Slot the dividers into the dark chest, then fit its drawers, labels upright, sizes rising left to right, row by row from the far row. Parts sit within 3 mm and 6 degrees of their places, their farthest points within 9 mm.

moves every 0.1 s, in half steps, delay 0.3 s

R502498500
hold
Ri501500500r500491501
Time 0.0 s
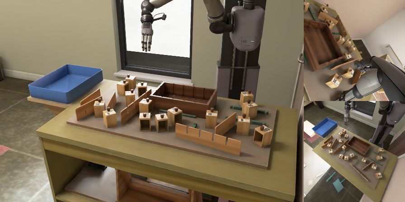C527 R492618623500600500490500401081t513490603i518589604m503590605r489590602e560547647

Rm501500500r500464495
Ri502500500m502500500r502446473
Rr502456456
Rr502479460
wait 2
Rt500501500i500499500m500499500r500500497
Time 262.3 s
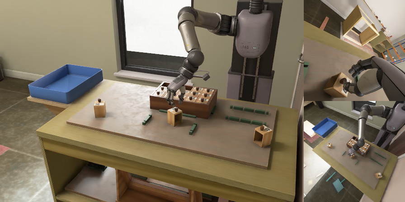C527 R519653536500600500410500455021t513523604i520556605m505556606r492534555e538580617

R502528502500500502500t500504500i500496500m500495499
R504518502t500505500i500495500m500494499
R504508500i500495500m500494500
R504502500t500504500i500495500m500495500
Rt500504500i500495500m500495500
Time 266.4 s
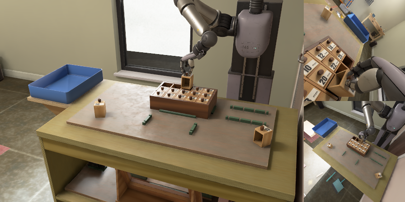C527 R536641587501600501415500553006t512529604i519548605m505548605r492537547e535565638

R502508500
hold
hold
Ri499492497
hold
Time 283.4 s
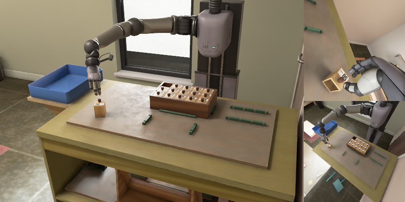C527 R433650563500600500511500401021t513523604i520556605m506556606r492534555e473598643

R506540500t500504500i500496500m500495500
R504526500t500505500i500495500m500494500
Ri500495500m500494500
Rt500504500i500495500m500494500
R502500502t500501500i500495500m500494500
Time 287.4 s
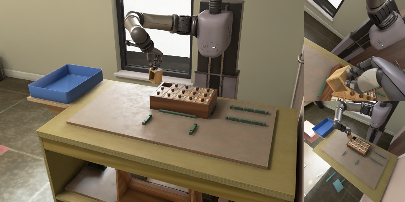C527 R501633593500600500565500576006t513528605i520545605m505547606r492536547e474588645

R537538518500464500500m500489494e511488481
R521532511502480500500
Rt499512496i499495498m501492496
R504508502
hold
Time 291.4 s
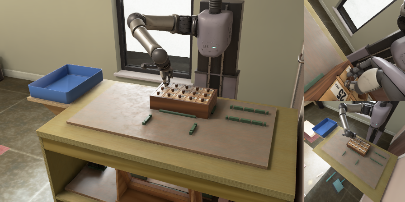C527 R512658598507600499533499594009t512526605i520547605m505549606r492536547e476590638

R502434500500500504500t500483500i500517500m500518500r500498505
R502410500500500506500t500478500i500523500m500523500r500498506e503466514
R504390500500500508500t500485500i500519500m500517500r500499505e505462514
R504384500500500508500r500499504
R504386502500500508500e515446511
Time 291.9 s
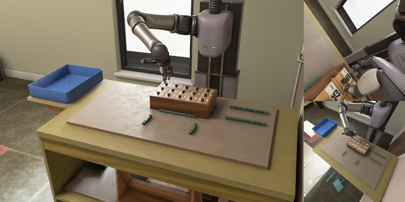C527 R511649598505600499533499594041t512511605i520563606m505566606r492534551e477586640

R502404502e519442509
R502426500502500504500e522440507
R502452500e518454505
R502474500
hold
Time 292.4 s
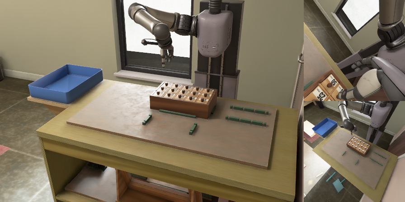C527 R511628598501600499533501594060t512503605i520575606m505575606r492533555e479576642

hold
hold
hold
hold
hold
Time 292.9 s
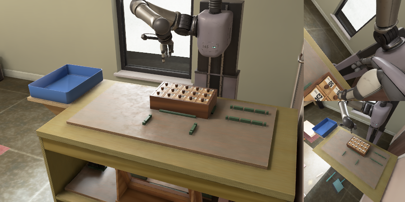C527 R511625598501600500533500594060t512503605i520575606m505575606r492533555e481572642

R504500500
hold
hold
hold
hold
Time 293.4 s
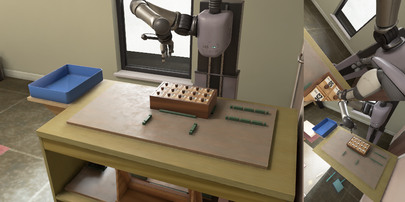C527 R512625598501600500533500594060t512503605i520575606m505575606r492533555e481572642

done
